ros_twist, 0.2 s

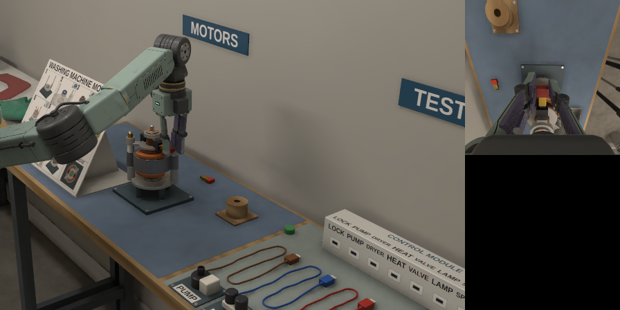R 633 -223 174, 0 0 -100, -100 -1 0, 21. Base. Camera -238 -1481 791, 60 70 -38, 77 -64 4

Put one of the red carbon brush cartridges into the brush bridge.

twist: {linear: {x: 0.000, y: 0.025, z: -0.002}, angular: {x: 0.00, y: 0.00, z: 0.00}}
gripper: {position: 0.000}
cmd_vel: {linear: {x: 0.000, y: 0.000}, angular: {z: 0.00}}
